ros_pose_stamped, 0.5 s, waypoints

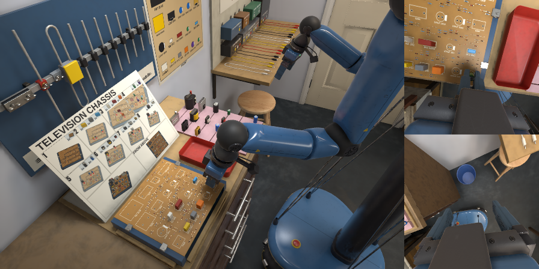R 456 -159 117, 30 0 -96, 0 -100 0, 94. L 353 494 78, 25 5 -97, 21 -98 0, 12. Base. Camera 64 842 707, 49 -53 -69, -76 -64 -4
right_pose: {position: {x: 0.4558, y: -0.1593, z: 0.1169}, orientation: {x: -0.989, y: -0.002, z: -0.149, w: 0.000}}
right_gripper: {position: 0.0940}
left_pose: {position: {x: 0.3534, y: 0.4943, z: 0.0783}, orientation: {x: -0.986, y: -0.102, z: -0.130, w: 0.013}}
left_gripper: {position: 0.0116}
base: {forward: 0.0000, left: 0.0000, turn_left: 0.000}

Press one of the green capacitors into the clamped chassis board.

right_pose: {position: {x: 0.4559, y: -0.1592, z: 0.1169}, orientation: {x: -0.989, y: -0.002, z: -0.149, w: 0.000}}
left_pose: {position: {x: 0.3536, y: 0.4933, z: 0.0696}, orientation: {x: -0.986, y: -0.102, z: -0.130, w: 0.012}}
left_gripper: {position: 0.0000}
